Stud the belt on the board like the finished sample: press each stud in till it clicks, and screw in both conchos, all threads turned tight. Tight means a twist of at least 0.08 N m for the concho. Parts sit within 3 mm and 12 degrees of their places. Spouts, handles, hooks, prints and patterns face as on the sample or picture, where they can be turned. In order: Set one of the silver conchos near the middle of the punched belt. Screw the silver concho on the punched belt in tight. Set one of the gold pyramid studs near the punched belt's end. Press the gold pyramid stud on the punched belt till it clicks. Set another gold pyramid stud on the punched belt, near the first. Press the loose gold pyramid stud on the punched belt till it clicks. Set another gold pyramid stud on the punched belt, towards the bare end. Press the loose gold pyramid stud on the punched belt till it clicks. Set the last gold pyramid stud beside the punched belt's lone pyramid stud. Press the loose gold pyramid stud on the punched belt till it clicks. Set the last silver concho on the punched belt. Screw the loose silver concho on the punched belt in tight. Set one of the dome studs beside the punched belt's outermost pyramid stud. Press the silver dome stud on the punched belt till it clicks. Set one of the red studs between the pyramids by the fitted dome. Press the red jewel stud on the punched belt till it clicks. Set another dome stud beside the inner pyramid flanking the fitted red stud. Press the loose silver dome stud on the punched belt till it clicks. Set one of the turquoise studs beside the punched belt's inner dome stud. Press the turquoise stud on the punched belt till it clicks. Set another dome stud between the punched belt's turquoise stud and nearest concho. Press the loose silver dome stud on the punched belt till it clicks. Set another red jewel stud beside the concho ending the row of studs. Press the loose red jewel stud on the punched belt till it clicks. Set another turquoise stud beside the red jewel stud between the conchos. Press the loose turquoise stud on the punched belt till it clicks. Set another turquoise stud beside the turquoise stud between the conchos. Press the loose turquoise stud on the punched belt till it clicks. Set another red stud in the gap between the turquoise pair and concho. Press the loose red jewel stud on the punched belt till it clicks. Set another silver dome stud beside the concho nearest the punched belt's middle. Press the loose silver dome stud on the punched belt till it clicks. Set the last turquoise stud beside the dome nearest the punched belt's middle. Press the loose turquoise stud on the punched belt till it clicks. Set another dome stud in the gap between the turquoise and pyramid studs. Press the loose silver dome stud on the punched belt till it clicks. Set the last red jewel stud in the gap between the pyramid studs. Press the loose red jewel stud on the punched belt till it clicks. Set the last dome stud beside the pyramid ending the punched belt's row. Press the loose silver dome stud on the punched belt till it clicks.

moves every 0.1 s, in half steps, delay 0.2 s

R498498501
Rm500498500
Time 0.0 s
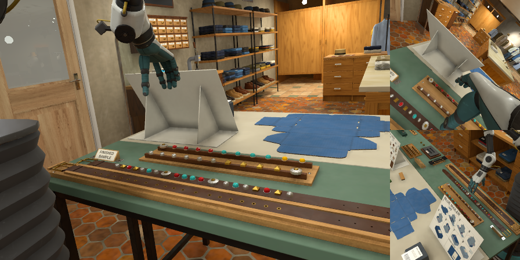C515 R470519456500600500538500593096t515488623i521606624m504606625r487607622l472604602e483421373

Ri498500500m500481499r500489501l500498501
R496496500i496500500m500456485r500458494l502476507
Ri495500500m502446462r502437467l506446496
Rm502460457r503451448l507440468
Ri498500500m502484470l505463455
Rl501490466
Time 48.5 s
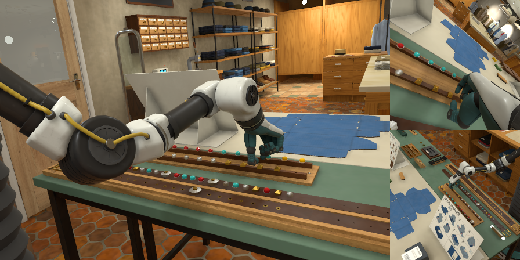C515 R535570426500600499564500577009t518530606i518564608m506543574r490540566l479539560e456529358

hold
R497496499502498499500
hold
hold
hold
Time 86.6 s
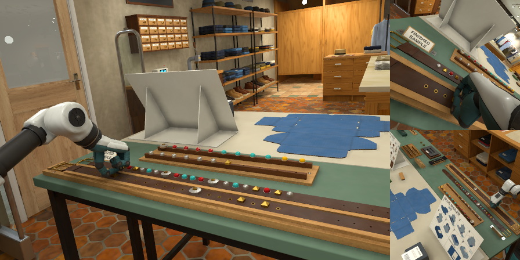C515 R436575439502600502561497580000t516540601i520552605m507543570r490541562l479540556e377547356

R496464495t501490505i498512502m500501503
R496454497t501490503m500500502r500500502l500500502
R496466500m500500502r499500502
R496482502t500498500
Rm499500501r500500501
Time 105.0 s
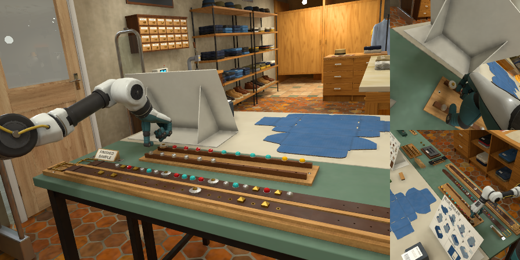C515 R462569482500600500554500584019t517523606i517571608m507543574r490540566l479539559e392530408

R510500511
hold
hold
R496496497500500500500
hold
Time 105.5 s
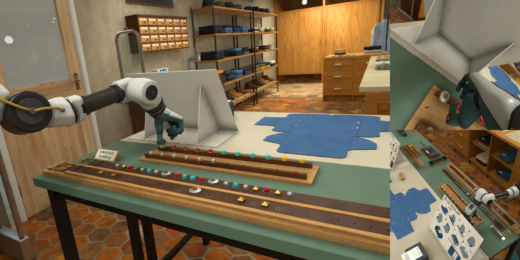C515 R469570489500600500552500585019t517523606i517571608m507543574r490540566l479539559e396521418

hold
R480504509
R467510518
R468516517
R486516507
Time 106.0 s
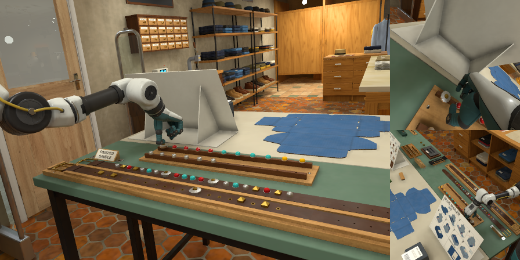C515 R468571490500600500552500585019t517523606i517571608m507543574r490540566l479539559e395522418

R496512500
R497508499
hold
hold
hold
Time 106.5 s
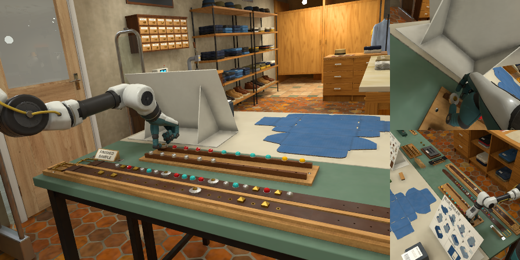C515 R465575492500600500552500585019t517523606i517571608m507543574r490540566l479539559e393523419

Rt501505500i501495500
hold
Ri501495500
Rt499498500i500495500
Ri500495500
Rt500500499i500499499
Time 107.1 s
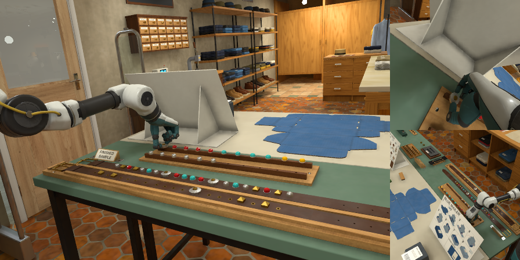C515 R465575492500600500552500585013t517526607i518565608m507543574r490540566l479539559e392523419

Rt500503499i500498498m500500498r500500498l500500499
Rt500504499m500500497r500500497l500500497
R496494497t501504499i501496498m500500497
R497492499i501494498m500500497r500500497l501501497
R497486499t500504498m500500497r500500497
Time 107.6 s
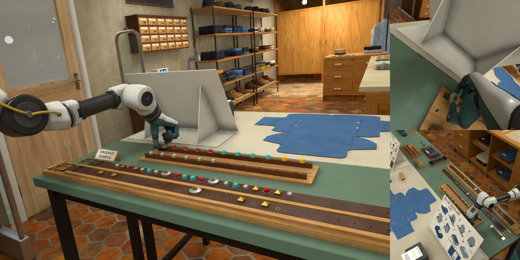C515 R465575492500600500552500585013t517526607i518564608m507543572r490540564l479539557e392523419

R498482501m500500497r500500497l501501498
R496476497m500500497r500500497l500500498
R497470495m500500497l500500498
R497470479m500500497r500501497l500500498
R496478460m500500497l500501498
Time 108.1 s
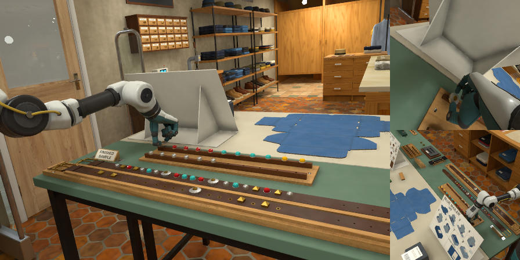C515 R465572492500600500552500585012t518527607i517565608m507543567r490540560l479540554e393523419

R497486433
R495490411m500501498r499501499l500501499
R498492397
R496496393
R496496393t499504497r500501499
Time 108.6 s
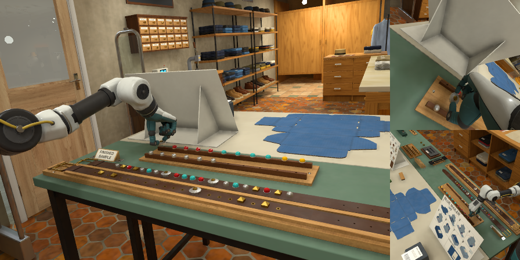C515 R465568477501600500552500585013t518527607i517565608m507544563r490542557l478541551e393530406

R496496393
R496498393
R498498393
R496498393
R498496393
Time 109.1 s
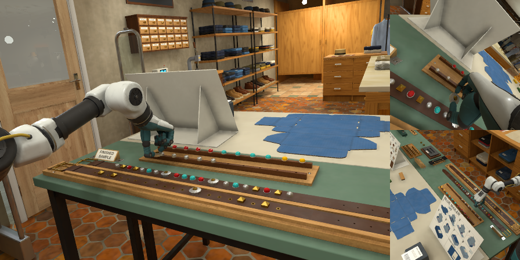C515 R464568451501600500552500585013t517527607i517565608m507544563r490543556l478542551e398532375

R496500398
R496502409
R496506427
R497506448
R498504468
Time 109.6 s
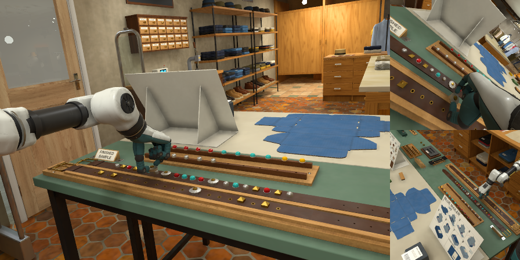C515 R464569426501600500552499585013t517527607i517565608m507544563r490543556l478542551e405513342

hold
hold
hold
R481506511
R465514519
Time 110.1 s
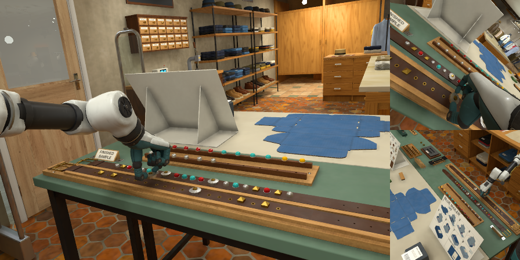C515 R464570420500600500552500585013t517527607i517565608m507544563r490543556l478542551e409499335

R467516518
R485512510
R497508504
R498508501
hold
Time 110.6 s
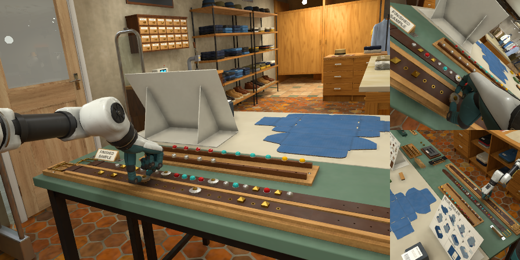C515 R459573423501600500552500585013t517527607i517565608m507544563r490543556l478542551e404508336

R498500501
hold
Rt498504497m500501500
hold
R498498501500516500500
R498498501498546501500i502492497
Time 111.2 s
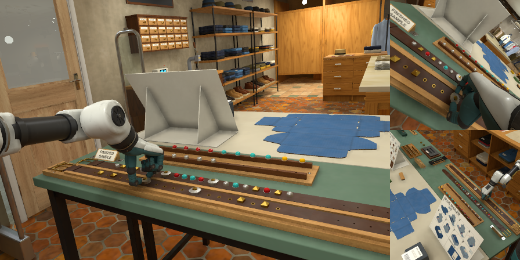C515 R459574423501600500552500585013t517527607i517565608m507545563r490543556l478542551e403510336

R498498501498570501500
R498498501500588500500
R497498499500598500500
R497498499500604500500
R497498499498606501500
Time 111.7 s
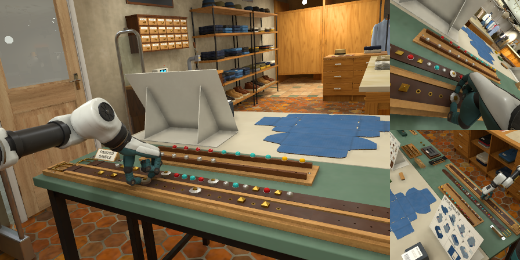C515 R460574423500600500581500558013t516527607i519565608m507545563r490543556l478542551e396521340

R496498500497606499500
R496498500497608499500
R496498500500606500500
R496498500500600500500t500503498i500494498
R496498500496560495500t500501499i500498499
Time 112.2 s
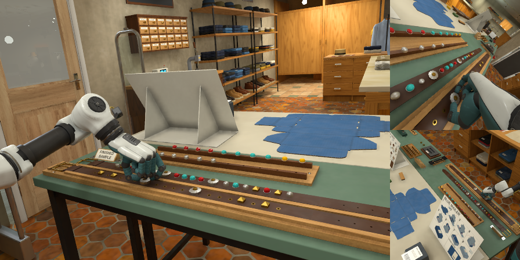C515 R459574423500600500596500474013t516527607i519565608m507545563r490543556l478542551e384540368

R494500501492508493500t500499500i500501500
R496500497495450494500t499497500i500503500
R498500496498408496500t499495500i500505500
R500498496499384498500t500497500
R499496498500376500500t501499500i499503500m500499505r500499504l500499503
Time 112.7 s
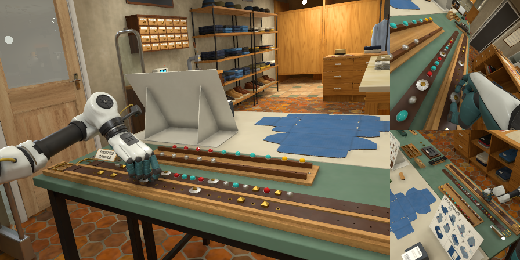C515 R459575423504600498583496444015t516526607i518567608m507545563r490543556l478542551e382542380

R499496503500376500500i499501500m500499506
R500496504502376499500t501500500m500500506r500497504l501497504
R498496505503388501500m500499505r500499505l501498503
R497496504501402502500l501499503
R497496504501414502500r500500502
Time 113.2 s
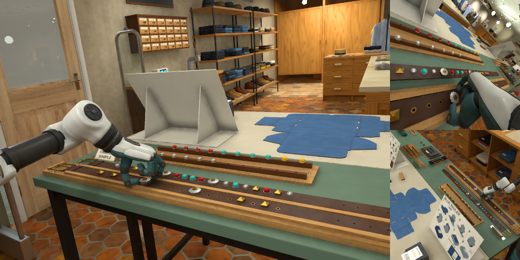C515 R460575422505600501592495540019t516523607i517571608m507544569r490541560l478540555e390528344

R500496504503424501500r500500501
R502496504503432501500l500500501
R501496502502436499500
R501496502500438500500
R499496503500438500500
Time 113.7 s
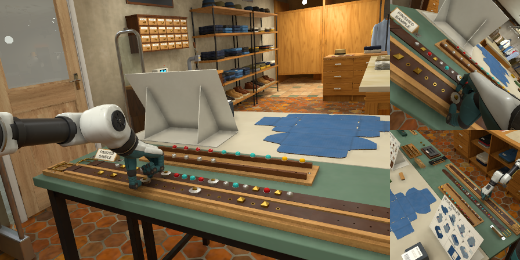C515 R459575423502600504543496590019t517523607i517571608m507543572r490540564l479539558e405507335

R499496503500436500500
R497496504502432499500
R497496504500428500500
R497496504500418500500
R497496504500410500500t501504500i500496500m499500502r500500502l500500501
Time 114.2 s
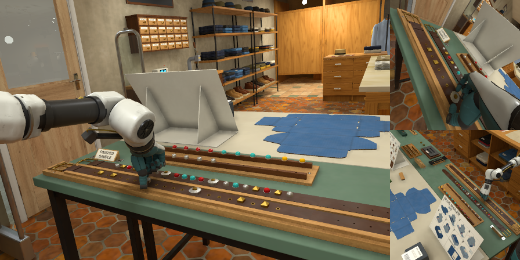C515 R460575423500600505491495600019t517523607i517571608m507543572r490540564l479539558e410507343

R495496504501424502500t501505500i500494500
R495496504498450501500m500500502
Rt500500499i501494500
R497498499497504499500t499498499i501494499
R498498496499538498500t499500499i500498499
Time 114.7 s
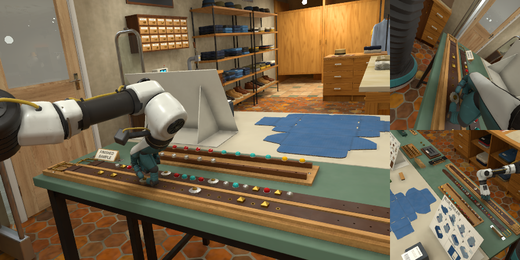C515 R459575424496600505435494576013t518526607i517566608m506543574r490540566l478539559e412516366

R499498494499570498500t500504499i500498498m500500498r500500498l501501499
R499498494499586498500m500500497r500500497l501501498
R497498495500586500500t501504499i501496498m500500497r500500497l501500497
R496498497500582500500i501494498m500500497r500500497l500500498
R497498499502574499500m500500497r500500497l500500498
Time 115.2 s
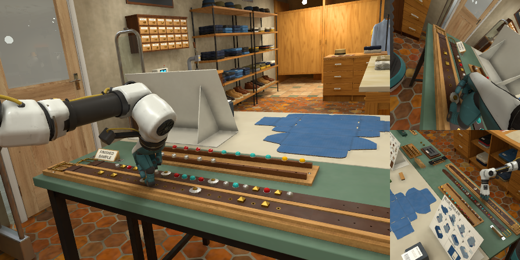C515 R460575424499600504465496594012t517527606i517565608m506543572r490540564l479539558e410512352

R496498500502568499500m500500497r500501498l500501498
R496498500502564499500
R496500500500562500500
R494500501500562500500
R494498501502566499500
